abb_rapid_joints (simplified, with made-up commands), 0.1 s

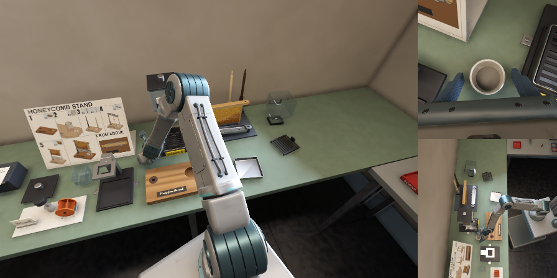R joints 16 59 23 106 34 -19 126, 667 38 836, 56 7 -83, 15 -99 1, 85. Torso joints 606. Base. Head -32 47. Camera -9 107 1617, 58 -37 -73, -53 -85 0
MoveAbsJ [15.9,58.8,23.5,105.6,34.4,-19.5,126.0], v10, fine, tool0;
g_MoveTo 85.0;
Set_torso [605.6];
Set_base [0.0,0.0,0.0];
Set_head [-32.3,46.9];

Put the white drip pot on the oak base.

MoveAbsJ [15.8,58.7,23.5,105.6,34.5,-19.4,126.0], v10, fine, tool0;
g_MoveTo 49.3;
